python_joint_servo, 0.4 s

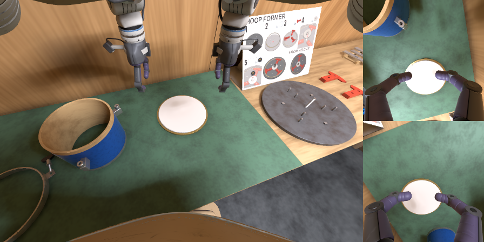R joints 123 -8 -132 54 -71 51 -31, 494 -126 166, 0 0 -100, -100 0 0, 44, tips 0 -31 130, 0 29 130. L joints 123 -9 -133 53 -71 51 -32, 495 125 166, 0 1 -100, 100 -1 0, 44, tips 0 31 130, 0 -30 131. Torso joints 424. Base. Head 0 53. Camera 104 0 483, 59 0 -80, 0 -100 0
right.servo_j([2.153, -0.135, -2.310, 0.936, -1.231, 0.892, -0.545])
right.gripper.move(0.044)
right.move_thumb(0.000, -0.031, 0.130)
right.move_index(0.000, 0.029, 0.130)
left.servo_j([2.150, -0.149, -2.315, 0.918, -1.241, 0.897, -0.565])
left.gripper.move(0.044)
left.move_thumb(0.000, 0.031, 0.130)
left.move_index(0.000, -0.030, 0.131)
torso.move(0.424)
base.move(0.000, 0.000, 0.000)
head.move(0.002, 0.930)

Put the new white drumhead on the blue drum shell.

right.servo_j([2.026, -0.076, -2.238, 1.010, -1.179, 0.702, -0.462])
right.move_thumb(0.000, -0.030, 0.131)
right.move_index(0.000, 0.030, 0.131)
left.servo_j([2.017, -0.125, -2.285, 0.936, -1.169, 0.754, -0.526])
head.move(0.004, 0.930)
